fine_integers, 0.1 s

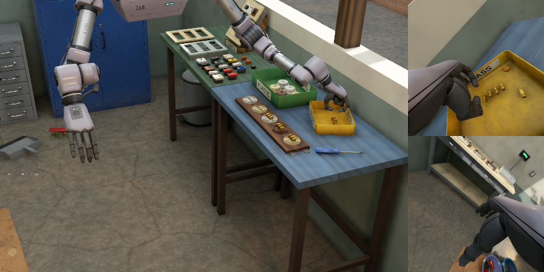R 592 -425 998, 0 0 -100, 100 0 0, 96, tips 15 -12 123, 26 105 124, 5 106 125, -16 106 122, -40 102 103. L 437 655 808, 0 0 -100, -46 -89 0, 11, tips 14 -29 108, 22 -64 111, 5 -45 64, -12 -42 56, -28 -40 51. Base. Camera 1955 -669 1820, -78 36 -50, 42 91 0
59192,-42467,99800,22210,22214,-2,9600,1501,-1206,12306,2592,10543,12444,500,10633,12532,-1610,10618,12174,-3972,10202,10318,43742,65543,80776,-30523,7380,-49,1091,1429,-2860,10812,2242,-6419,11067,500,-4483,6363,-1171,-4221,5612,-2771,-4001,5125,0,0,0

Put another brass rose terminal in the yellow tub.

59186,-42475,99799,22208,22210,-7,9600,1499,-1201,12307,2592,10539,12445,500,10631,12533,-1610,10615,12175,-3972,10200,10320,42443,62774,83776,-31010,5380,30,1431,1501,-2656,10814,2219,-6691,10999,500,-4519,6891,-1171,-3921,6312,-2778,-3931,5479,5,9,-3
